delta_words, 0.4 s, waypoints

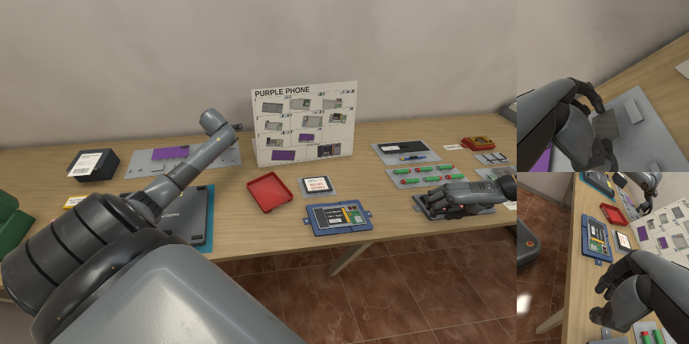R 532 506 278, 1 100 0, -93 1 38, 21, tips 17 28 124, 25 66 125, 6 66 125, -14 66 121. L -163 571 652, 1 100 1, 30 0 -96, 23, tips 17 -19 107, 26 -74 109, 6 -44 66, -13 -42 59. Base. Head 36 49. Camera 606, 0 76 65, 100 0 0

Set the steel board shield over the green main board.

R right 0t500501500i500500500r500500500 L right 87 up 32 near 116 tipaway 0 close 15t501497499i500504499m500500500r500500500 B500500500 E500500
